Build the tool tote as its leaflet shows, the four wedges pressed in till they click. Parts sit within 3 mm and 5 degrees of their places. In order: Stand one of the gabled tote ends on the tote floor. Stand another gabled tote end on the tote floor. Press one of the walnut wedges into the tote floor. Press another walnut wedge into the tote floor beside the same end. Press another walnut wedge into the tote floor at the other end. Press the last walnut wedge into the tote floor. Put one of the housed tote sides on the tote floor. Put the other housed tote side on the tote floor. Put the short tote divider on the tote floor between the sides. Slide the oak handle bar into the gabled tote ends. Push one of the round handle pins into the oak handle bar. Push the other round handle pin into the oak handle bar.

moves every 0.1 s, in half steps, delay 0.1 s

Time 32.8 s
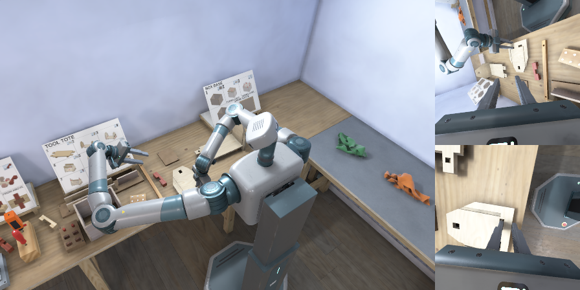C546 R481867516490598515555517419025e532769571 L411796508564565541445576466044e398769402

R500508502488500492500
R500512502481500488500
R500512502481500488500e515510511
R502508500481500490500e510510506
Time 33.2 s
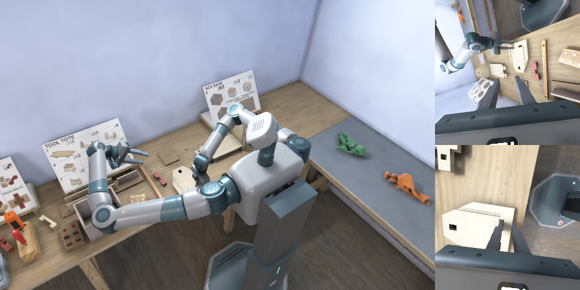C546 R480868516494599509556511418025e534770572 L411796508564565541445576466044e398769402

R502504500488500492500
R502500500493500495475
hold
hold
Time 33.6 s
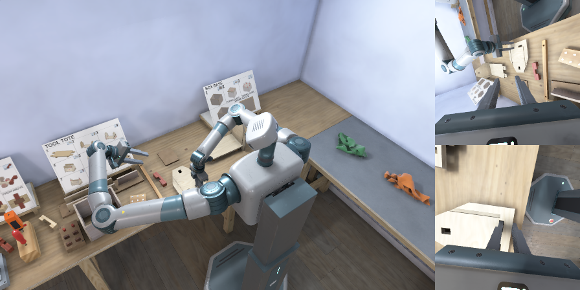C546 R480870516500600500556500417023e535771573 L411796508564565541445576466044e398769402

hold
R504496499
R504480499
R504456499
R502426500
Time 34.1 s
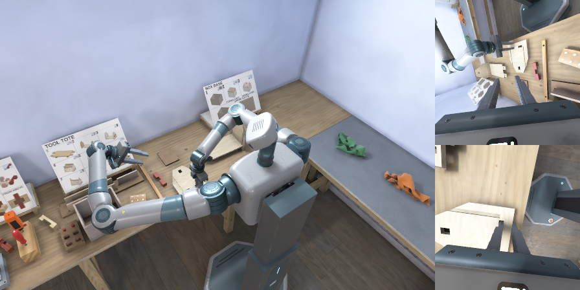C546 R480870516500600500556500417023e536771573 L411796508564565541445576466044e398769402

R502402500
R502386500
R502376500e504416507 Le499504506
R503372503500498502500e510412508
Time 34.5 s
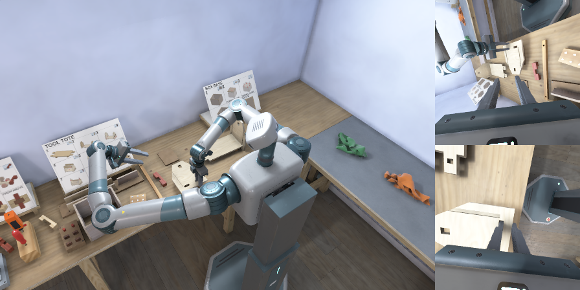C546 R480856516500600500556500417023e536763575 L411796508564564541445576466044e398769402

R504374509501494504500e516412509
R507388529502478510500
R510408551504460516500 L509498502
R514442571505444521500 L528504516502500498500e498500511
